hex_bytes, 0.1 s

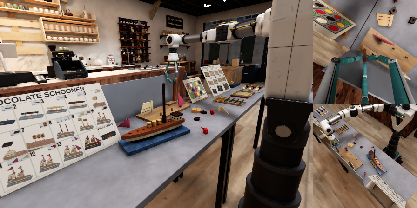R 122 194 1185, 1 100 0, -66 1 -75, 19, tips 0 -16 200, 14 8 199, -13 7 199. Base. Camera 386, -1 30 95, 100 3 0

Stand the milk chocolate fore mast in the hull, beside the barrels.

8037FE806800800800E52800800800800800800800800800800800800
